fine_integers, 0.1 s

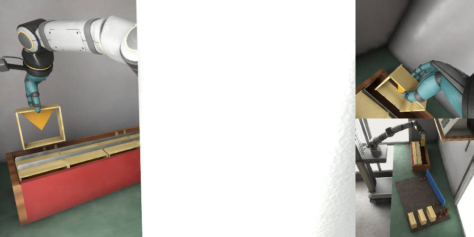R 661 117 251, 0 0 -100, 100 0 0, 38, tips 13 13 104, 20 64 106, 6 64 105. Base. Camera -90 205 428, 75 -60 -30, -62 -79 2
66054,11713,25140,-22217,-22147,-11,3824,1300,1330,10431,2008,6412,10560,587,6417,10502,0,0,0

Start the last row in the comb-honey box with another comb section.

66046,12651,24223,-22090,-22215,-487,2328,1283,2038,10368,1980,6051,10525,572,6054,10431,6,18,0
